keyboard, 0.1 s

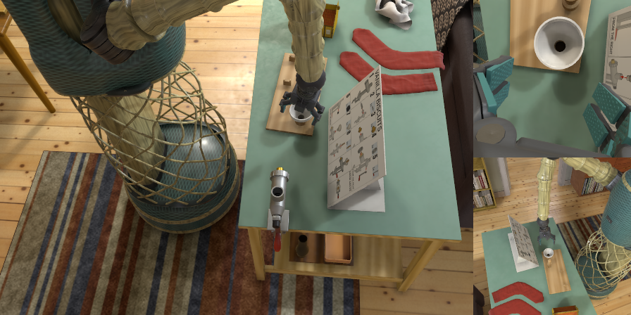R 93 1344 956, -10 98 17, 90 16 -41, 100. Base. Camera 1489, -8 86 51, 100 9 0

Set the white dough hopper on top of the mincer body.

> d2 f5 w12 k2 q2 l1
